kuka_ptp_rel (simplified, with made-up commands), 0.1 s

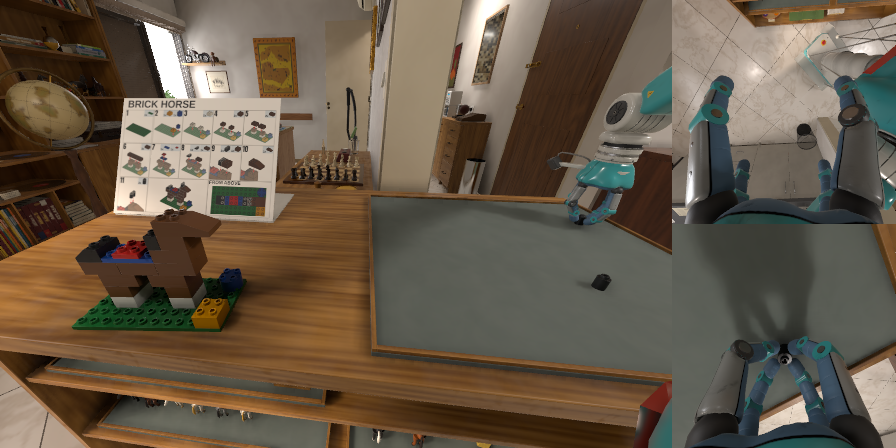R joints 35 98 -88 55 -42 54 -105, 229 -793 857, 1 0 -100, -59 -81 -1, 18, tips 0 -16 123, 15 0 123, 0 16 123, -15 0 123. L joints 128 88 -79 107 -47 115 -35, 305 326 1308, -1 0 -100, 0 -100 0, 126, tips 0 73 123, 73 0 123, 0 -73 123, -73 0 123. Torso joints 472. Base. Head -35 28. Camera 151 -53 1094, 72 -51 -46, -58 -82 0

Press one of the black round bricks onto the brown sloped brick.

R: GRIP(10.1)
R: SET_index({index_x -1.2, index_y 0.0, index_z 0.1})
R: SET_middle({middle_x 0.0, middle_y -2.1, middle_z 0.2})
L: PTP_REL {A1 -0.02, A2 0.10, A3 0.00, A4 0.03, A5 -0.01, A6 0.01, A7 -0.06}
